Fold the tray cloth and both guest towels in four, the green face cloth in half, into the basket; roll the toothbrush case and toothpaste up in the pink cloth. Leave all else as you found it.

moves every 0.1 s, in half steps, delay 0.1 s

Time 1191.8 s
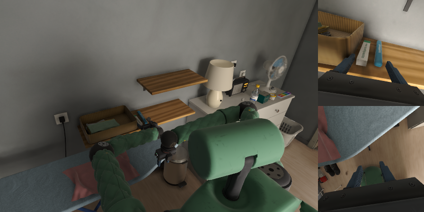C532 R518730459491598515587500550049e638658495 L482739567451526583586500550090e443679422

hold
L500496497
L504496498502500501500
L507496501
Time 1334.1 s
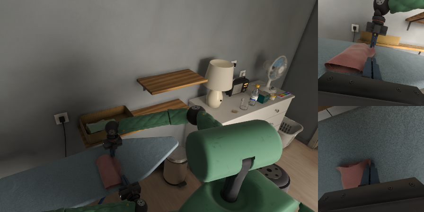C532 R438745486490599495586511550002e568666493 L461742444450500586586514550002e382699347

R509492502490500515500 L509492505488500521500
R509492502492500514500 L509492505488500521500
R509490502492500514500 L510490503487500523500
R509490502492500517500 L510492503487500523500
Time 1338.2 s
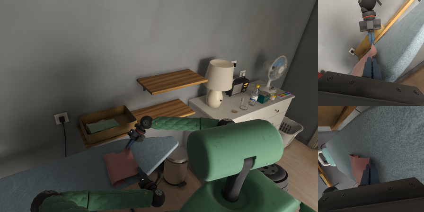C532 R459741499443575466565566537002e615688494 L482740457449500586541588524002e396703371

hold
R501498498 L501496498
R503498500 L503496500
R506498502 L509498502
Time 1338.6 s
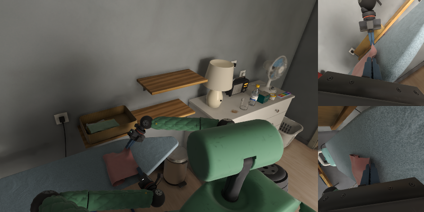C532 R459741499443575466565566538002e615689494 L482739457450500586541588524002e396703371

R508496503 L513498506499500502500
R510496503500500503500 L515498507
R512496504 L518496507
R513498506 L518498507
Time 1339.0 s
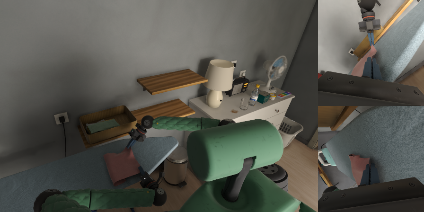C532 R461741500442574467564567537002e617689494 L485740458449500586540588524002e398704374

R512496504 L517498508
R510496503 L517496508
R512496504 L517496508
R512496504 L517498508
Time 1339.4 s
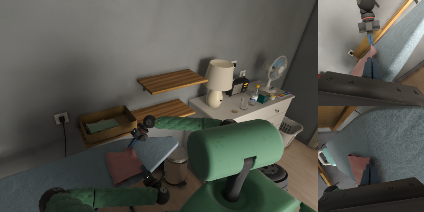C532 R464741502442574467564567538002e619689493 L489739461449500586540588524002e401705377

R512496504 L515498507
R509498505 L516496505e510498516
R509498505 L515496504
L509496505
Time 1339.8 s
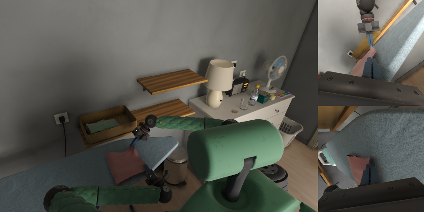C532 R466741503442574466564567538002e621689493 L492739463450500586540588524002e404706380

R504496498 L504498501
R501496496500498500500
hold
hold
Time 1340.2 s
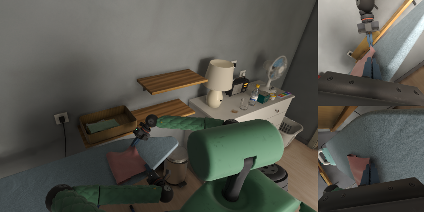C532 R467741504442574466564567538002e622689493 L493740463449500586540588524002e405706381

hold
R500496497 L500494497
R498492496501500498500 L497492498501500498500
R494484495502502497500 L494484495503500492500
R491478493503502492500 L492478494506500489500
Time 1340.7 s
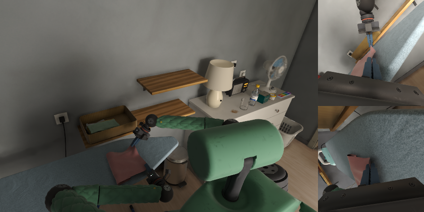C532 R467740503443575466564567538002e622688493 L493739463449500586541588524002e405706381

R489472491505500491500 L489472491507502488500
R489470491505500491500 L489470491507502488500
R491470493505500491500 L489468491507500488500
R491470493505500491500 L492470491510500487500
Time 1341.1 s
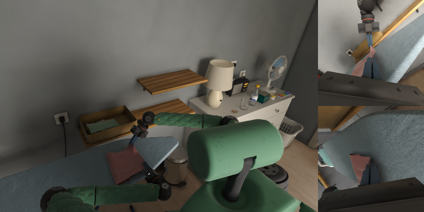C532 R465735502447579469569561540002e619684495 L491733462450501587550582528002e402705378

R487468490507500491500 L487470490510500487500
R484466488507500491500e463470509 L483468489508500486500
R481464485506500489500 L480464487509500482500
R480464484506500489500 L477462484512500482500
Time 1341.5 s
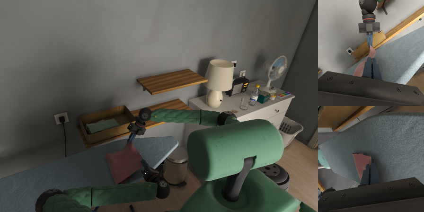C532 R462728500454585473573553542002e612675497 L487726460450501587559573534002e398704373

R477464484506500489500 L478464483512500482500
R475464483506500489500 L475462483512500482500
R477464484506500489500 L475464483512500482500
R475466483506500489500 L475464483511500483500
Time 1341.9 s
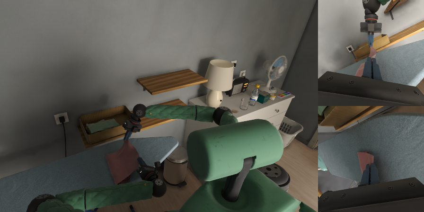C532 R457722498460588476577547544002e606670498 L482719457450500587568562539002e394704367

R472468483506500489500 L472468480509500482500
R469470481507500491500 L468470479511500480500e474490459
R466472478509500489500 L466472478513500480500e474490456
R467474477507500488500 L465472477513498480500e473492453
